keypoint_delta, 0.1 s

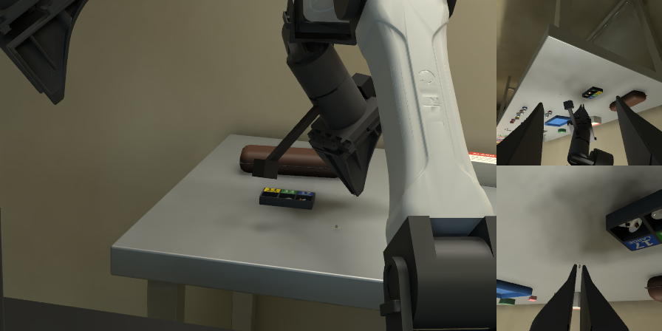R 151 305 1016, 54 77 34, -54 1 84, 6. L -209 167 872, 57 79 22, -41 4 91, 75. Camera 332, 1 27 96, 100 -5 0

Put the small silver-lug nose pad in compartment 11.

R490492492487501522487501511 L500500500500500500500500500
